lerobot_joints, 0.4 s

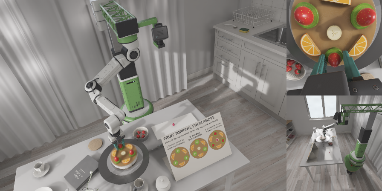R joints 83 69 -105 103 66 -81 10, 744 -286 144, 0 0 -100, 26 -97 0, 40. Torso joints 558. Base. Camera 1663 -257 1199, -78 17 -60, 32 93 -16
{"j1.pos": 82.5, "j2.pos": 68.7, "j3.pos": -105.1, "j4.pos": 102.9, "j5.pos": 65.8, "j6.pos": -81.2, "j7.pos": 10.0, "grip.pos": 43, "t1.pos": 558.4, "forward.pos": 0.0, "left.pos": 0.0, "turn_left.pos": 0.0}

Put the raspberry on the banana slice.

{"j1.pos": 83.1, "j2.pos": 71.6, "j3.pos": -103.3, "j4.pos": 106.6, "j5.pos": 68.6, "j6.pos": -83.3, "j7.pos": 11.9, "grip.pos": 43, "t1.pos": 557.4, "forward.pos": -0.1, "left.pos": -0.1, "turn_left.pos": 0.0}
